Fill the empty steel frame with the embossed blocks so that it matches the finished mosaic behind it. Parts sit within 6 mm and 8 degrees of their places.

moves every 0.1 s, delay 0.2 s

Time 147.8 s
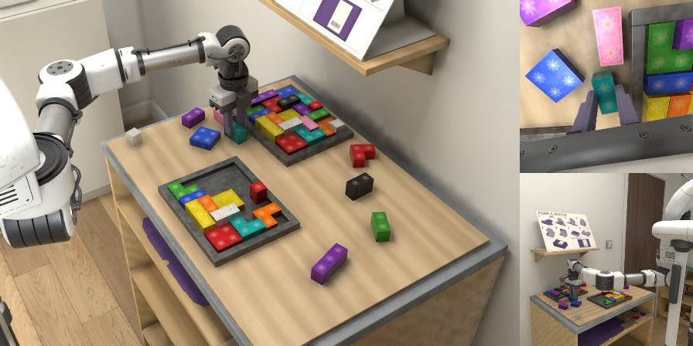C541 R487733559500600500576500565026e404678524

hold
R500493497
R501486493
R503480484500502500500e496486499
R505478474500503500500
R506478463500503500500
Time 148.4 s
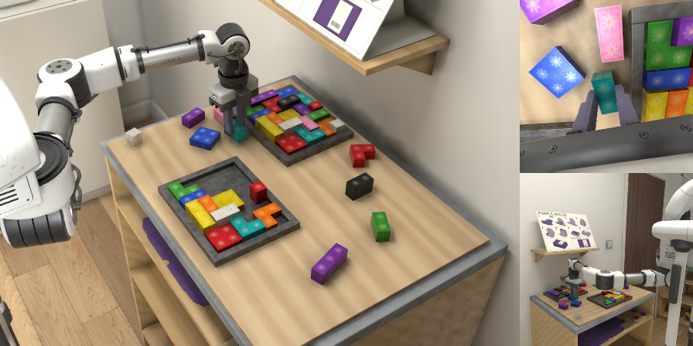C541 R487729557500600500576500565026e403675524

R507481456500504500500
R508485452499505500500e498491499
R509488450499505500500
R509491450499504501500
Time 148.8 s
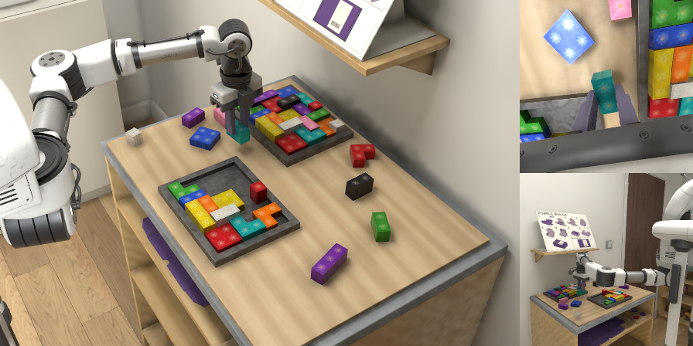C541 R490720541500600501580500560026e402671524

R509493452499504500500
R508498459499504500500
R506504467500503500500e507500501
R504508478500502500500e504501501
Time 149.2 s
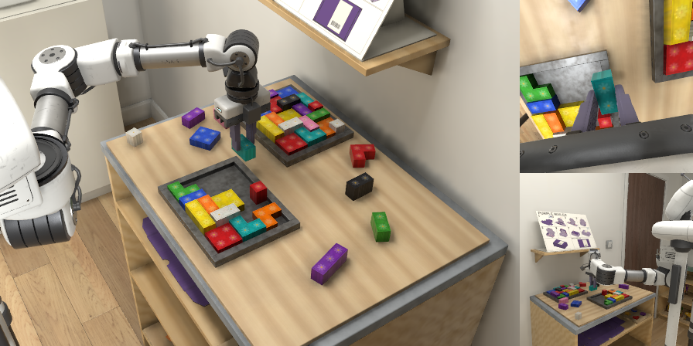C541 R493717521500600500583500555026e404670524

R502510487e503501500
Re502502500
R500502499
hold
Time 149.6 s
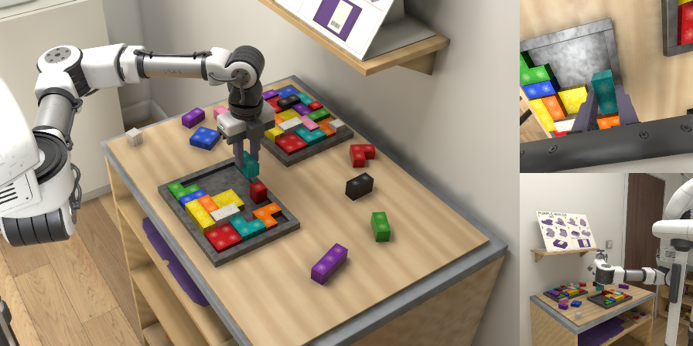C541 R494720512500600500585500553026e406670524

hold
R500501500
R500502500500501500500
R500503500
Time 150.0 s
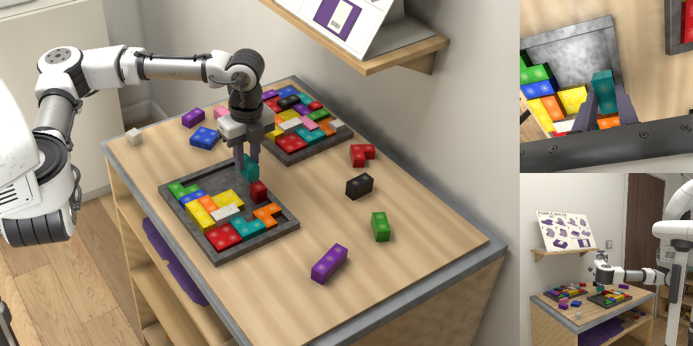C541 R494720512500600500585500553026e406670524

R500504501
R500505501
R500506500
R500506499
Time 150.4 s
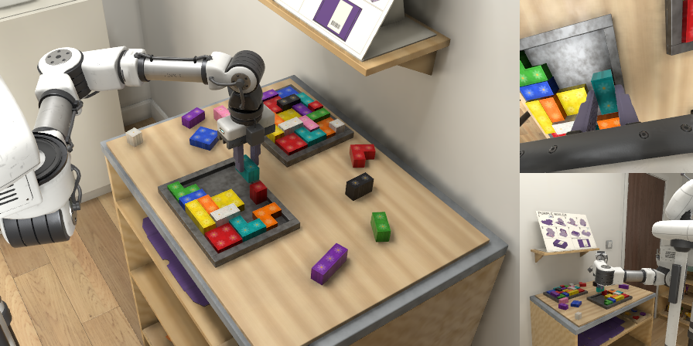C541 R495722512500600500585500552026e405672524

R500506499
R500506500
R500506500
R500505500
